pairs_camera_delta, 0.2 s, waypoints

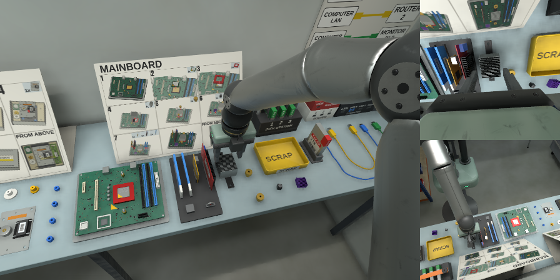R 53 45 730, -7 63 78, 97 -15 20, 60. Base. Camera 668, 6 -63 -78

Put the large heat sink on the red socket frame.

position x=+0 y=+10 z=+13 rotation rx=+0.0 ry=-0.3 rz=-0.4 | base forward=+0 left=+0 turn_left=+0.0
